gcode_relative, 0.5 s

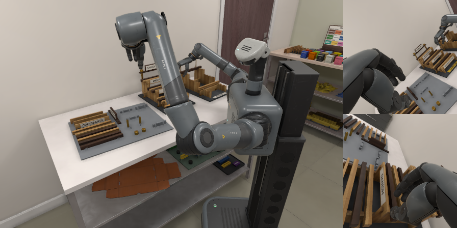R 388 -652 188, 18 10 -98, 95 23 19, 19, tips 17 29 124, 25 64 125, 6 65 124, -14 65 121. L 508 127 508, 5 -39 -92, -28 88 -39, 29, tips 17 -24 123, 26 -70 125, 6 -70 124, -15 -70 121. Base. Camera 324 924 728, 8 -87 -48, -100 -8 -3

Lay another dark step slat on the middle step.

T1 G91 G1 X20.2 Y28.0 Z-2.3 A0.3 B-0.4 C9.8 S18.9
T2 G91 G1 X0.0 Y0.0 Z0.0 A0.0 B0.0 C0.0 S29.1
